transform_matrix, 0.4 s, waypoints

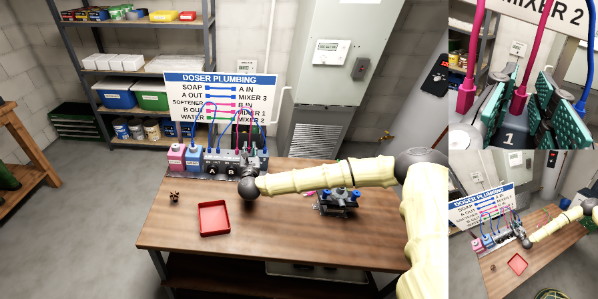R 856 -255 127, 97 -26 1, -26 -97 0, 24. Camera 134 -15 730, 76 -13 -63, -17 -98 0
matrix: -0.015 -0.258 0.966 0.856 0.000 -0.966 -0.258 -0.255 1.000 -0.004 0.014 0.127; gripper: 0.024

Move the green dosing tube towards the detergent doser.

matrix: 0.012 -0.258 0.966 0.826 -0.006 -0.966 -0.258 -0.248 1.000 -0.002 -0.013 0.133
